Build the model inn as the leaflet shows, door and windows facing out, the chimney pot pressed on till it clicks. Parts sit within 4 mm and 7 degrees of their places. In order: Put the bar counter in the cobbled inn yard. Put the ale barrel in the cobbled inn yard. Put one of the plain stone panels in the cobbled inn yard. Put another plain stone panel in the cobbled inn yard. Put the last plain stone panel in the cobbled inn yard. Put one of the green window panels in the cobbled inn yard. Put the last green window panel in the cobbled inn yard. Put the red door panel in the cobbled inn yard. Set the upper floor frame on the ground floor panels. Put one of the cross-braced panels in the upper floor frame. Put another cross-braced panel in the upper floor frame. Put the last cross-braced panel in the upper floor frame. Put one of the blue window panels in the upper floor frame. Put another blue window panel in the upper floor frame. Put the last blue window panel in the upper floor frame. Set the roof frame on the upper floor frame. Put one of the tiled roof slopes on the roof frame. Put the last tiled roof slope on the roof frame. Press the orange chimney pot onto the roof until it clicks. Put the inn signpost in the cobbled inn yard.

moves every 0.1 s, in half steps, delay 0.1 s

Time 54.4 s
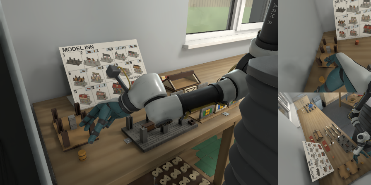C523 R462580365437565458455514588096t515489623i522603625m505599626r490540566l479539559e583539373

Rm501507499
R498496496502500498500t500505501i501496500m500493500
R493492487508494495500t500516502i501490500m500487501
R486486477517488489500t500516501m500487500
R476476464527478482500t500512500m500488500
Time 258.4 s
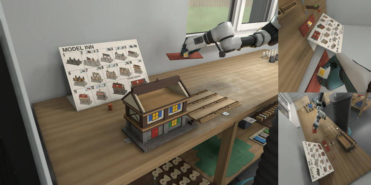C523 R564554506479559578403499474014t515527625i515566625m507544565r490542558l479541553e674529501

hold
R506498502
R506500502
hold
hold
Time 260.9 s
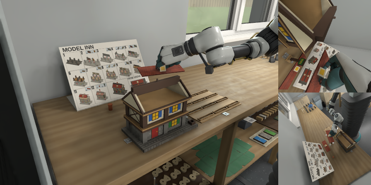C523 R522555440471559576406498466013t515527624i515566625m507544567r490541560l478540554e631530442

B537512508
B542514510
B546516511
B548516512
B549516511
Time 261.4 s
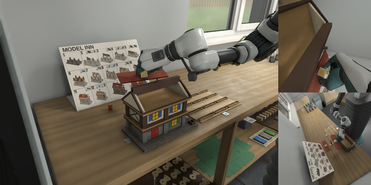C523 R497555418469559575407499462013t515527624i515566625m507544567r490541560l478540554e609531426

B547516511
B544515511
B540513510
B534511508
B526509506
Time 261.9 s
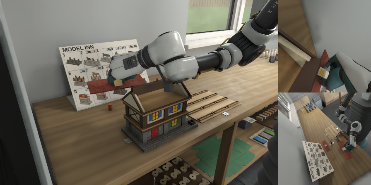C523 R478555399466558574409499459013t515527624i515566625m507544567r490541560l478540554e588530410

B517506504
B508502502
hold
hold
hold
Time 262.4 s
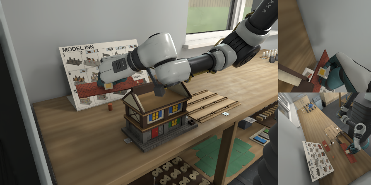C523 R475555396466559573409499458013t515527624i515566625m507544567r490541560l478540554e583530407

hold
hold
hold
hold
hold
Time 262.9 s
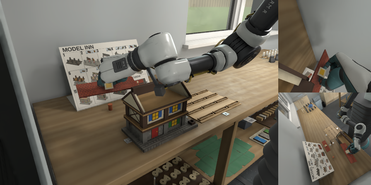C523 R475555395466559573409499458013t515527624i515566625m507544567r490541560l478540554e583531406

hold
hold
R517482493504498502500
R535464488506496504500
R559442484510494507500
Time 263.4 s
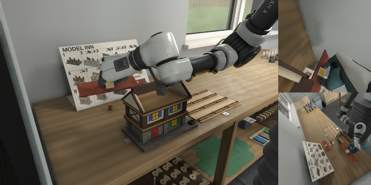C523 R479551394463556574410498457013t515527624i515566625m507544567r490541560l478540554e585529408

R577430481514492507500
R590426478517490509500
R596428477519490511500t501506499i500494499
R602436475519490511500t501507499i500493499
R606448473519490511500t501508498i501492498m500500499r500501499l500500499
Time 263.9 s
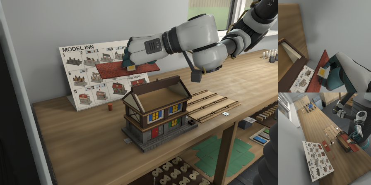C523 R502533390452541577414497449013t515527624i515566626m507544567r490541560l478540554e598517421

R610474474519490513500t501509498i502491498m500500498r500501498l500501498
R610502474521490514500i502490497m500500497
R594542477517490511500r500501498l501501498
R568578481513492509500t501510498m500501498r500501498
R533604488i501491498
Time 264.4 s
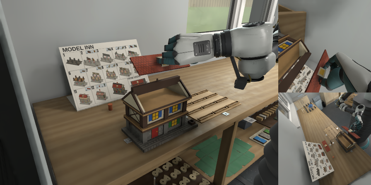C523 R523538386443526578419496442013t516527624i516566625m507544564r490543557l479542552e631516409

R510614495
R496596496
R498568496
R500534496
Rt500506498i501493498
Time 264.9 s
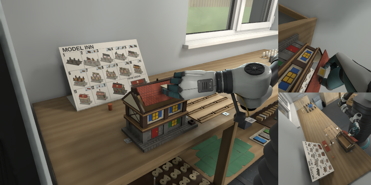C523 R524558385443525578419496442013t516528624i515566626m507545563r490543556l479542551e634520402

R500500498t499504499i500495499m500499501r499500501l500500501
Rt500504499m500499503r500499502l500499502
Rr500499503
Rm500500503l500499502
hold
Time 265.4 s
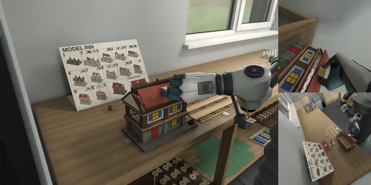C523 R524558385442526578419496441013t515527624i515566626m507544567r490542560l478540554e634520403

R496496494
R494496494
hold
hold
hold
R498504502504498498500
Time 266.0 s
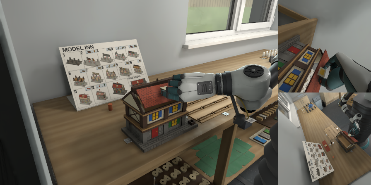C523 R523558385443526578419496441013t515527624i515566626m507544567r490542560l478540554e633521402

R498508504508496499500
R498512506
R496510506
R494508506
R494506504
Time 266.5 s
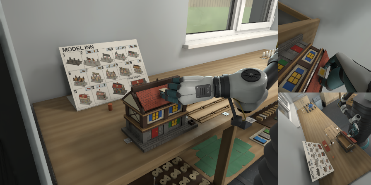C523 R523561387441523578420498440013t515527624i515566626m507544567r490542560l478540554e631520405

R500504502
R504500502
R502500502502502498500
R498502500502504496500
R496504500502504494500
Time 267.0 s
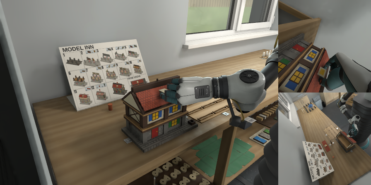C523 R523562388443523579419500441013t515527624i515567626m507544567r490542560l478540554e631520405

R494502500502502496500
R496500500502502498500t499504499m500500501r500499501l501500501
hold
hold
hold
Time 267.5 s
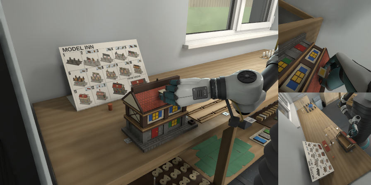C523 R522562388444523580418502442014t515527624i515567626m507544568r490541561l479540555e631521403

Rt500502500i501497500
R498498496t501500500i501500500
Rt500498500i500502500
Rt500496500i500504500
Rt500491500i500509500m500500501r500500501l500500501
Rt500493500i500510500m500499503r500500502l500500502
Ri500508499m500499505r500499503
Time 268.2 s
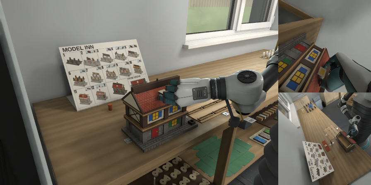C523 R522562388444523580418502442025t515519624i515575626m507544569r490541562l479540556e631522403

Rt500499500i500505499r500499503l500500502
Ri500500499m499500503r500500502l500500502
Ri500498500r500500502
Ri500497501l500499501
hold
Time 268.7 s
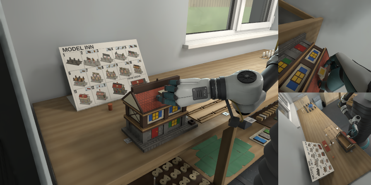C523 R522563388444523580418502442027t515518624i515577625m506543574r490540565l478540559e631522403

Rl500499501
Ri500499500
R505488492
R512472479
R516450467496502502500
R515432461492504505500
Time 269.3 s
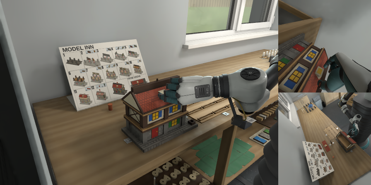C523 R524558385444524580418501442026t515518624i515576626m506543574r490540566l478539560e635521400

R498430472481508511500
R472442494469512518500
R447460516458516521500
R434472529454520525500
R431478535452522525500
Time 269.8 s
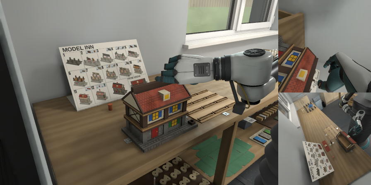C523 R516546386449540576414471458026t515518624i515576626m506543574r490540566l478539560e628524402

R433480535452524525500
R439482534456522523500
R446484530461522519500
R456488525469518516500
R467492516477514510500
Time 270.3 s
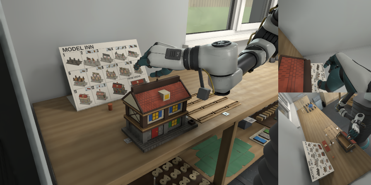C523 R503543394454557568416448487026t515518624i515576626m506543574r490540566l478539560e609523413

R471496516479514509500
R467494520475516510500
R458496531467522514500
R451498539461528515500
R455500539463528513500
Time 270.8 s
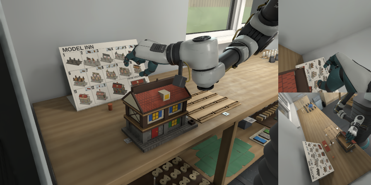C523 R493544401459570558422440517026t515518624i515576626m506543574r490540566l478539560e597521417

R464502534469524512500
R474502526477520508500
R482502521483518507500
R482506523481520507500
R478512535473526508500
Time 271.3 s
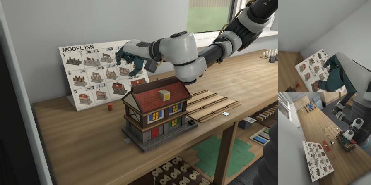C523 R488545407462577551430440539026t515518624i515576626m506543574r490540566l478539560e589519420

R475516548467534508500
R476520554467538508500
R483520547473534508500
R490516533479528507500
R496512526486522505500
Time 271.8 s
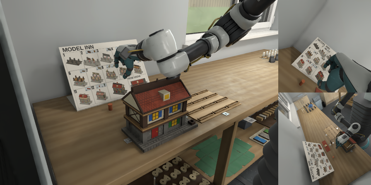C523 R483551419470586540449449570026t515518624i515576626m506543574r490540566l478539560e580515422

R498512526486522503500
R499518536482528503500
R501524548477536506500
R504530558475544506500
R510532559477546506500
